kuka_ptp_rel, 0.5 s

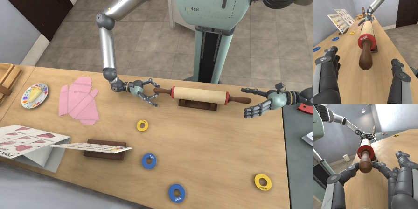R joints 48 58 -80 86 -34 70 132, 435 -152 79, -20 98 1, 94 20 -28, 24, tips 0 -22 144, 23 78 145, 0 20 146, -23 78 145. L joints 67 96 -120 115 3 48 115, 345 278 78, 29 -92 -25, -94 -22 -28, 126, tips 0 75 145, 23 -75 147, 0 -73 147, -23 -74 147. Torso joints 765. Base. Camera 776 148 806, -32 -32 -89, -42 89 -17

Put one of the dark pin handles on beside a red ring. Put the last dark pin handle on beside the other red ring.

R: PTP_REL {A1 0.00, A2 0.01, A3 -0.02, A4 -0.06, A5 -0.04, A6 0.08, A7 -0.06}
R: GRIP(126.1)
R: SET_thumb({thumb_x 0.0, thumb_y -72.1, thumb_z 9.3})
R: SET_index({index_x 0.0, index_y -4.0, index_z 2.0})
R: SET_middle({middle_x 0.0, middle_y 80.5, middle_z 15.3})
R: SET_ring({ring_x 0.0, ring_y -3.4, ring_z 2.1})
L: PTP_REL {A1 0.00, A2 0.02, A3 0.03, A4 0.09, A5 -0.06, A6 -0.10, A7 -0.02}
L: SET_thumb({thumb_x 0.0, thumb_y -1.4, thumb_z 0.5})
